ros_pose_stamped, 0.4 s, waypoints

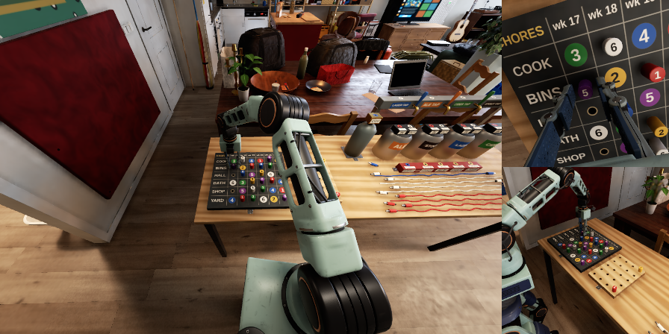R 572 310 854, 0 -1 -100, 15 -99 1, 36. Base. Camera -4 144 1535, 64 8 -77, 12 -99 0
pose: {position: {x: 0.5722, y: 0.3096, z: 0.8538}, orientation: {x: 0.997, y: 0.074, z: 0.000, w: 0.003}}
gripper: {position: 0.0358}
base: {forward: 0.0000, left: 0.0000, turn_left: 0.000}

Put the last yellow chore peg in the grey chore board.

pose: {position: {x: 0.5763, y: 0.2935, z: 0.8919}, orientation: {x: 0.997, y: 0.075, z: -0.002, w: 0.002}}
base: {forward: 0.0001, left: 0.0004, turn_left: 0.000}
